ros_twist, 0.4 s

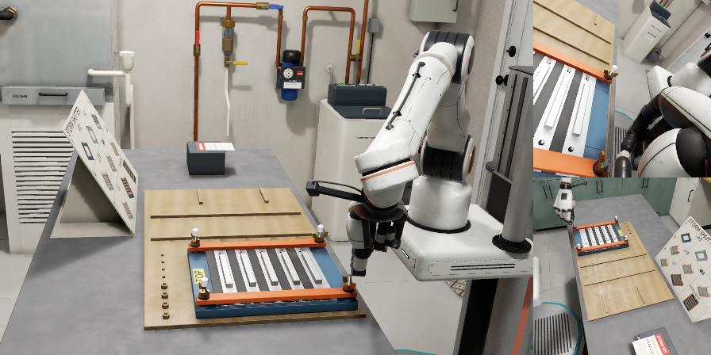R 407 369 88, 1 0 -100, -34 -94 0, 0, tips 25 59 153, 25 88 155, 9 64 89, -15 61 80, -31 59 72. Base. Camera 796 1361 645, -19 -92 -34, -98 18 5

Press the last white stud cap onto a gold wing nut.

twist: {linear: {x: 0.025, y: 0.009, z: -0.017}, angular: {x: 0.00, y: 0.00, z: -0.02}}
gripper: {position: 0.000}
thumb: {thumb_x: 0.000, thumb_y: 0.000, thumb_z: 0.000}
index: {index_x: 0.000, index_y: 0.000, index_z: 0.000}
middle: {middle_x: 0.000, middle_y: 0.000, middle_z: 0.000}
ring: {ring_x: 0.000, ring_y: 0.000, ring_z: 0.000}
little: {little_x: 0.000, little_y: 0.000, little_z: 0.000}
cmd_vel: {linear: {x: 0.000, y: 0.000}, angular: {z: 0.000}}
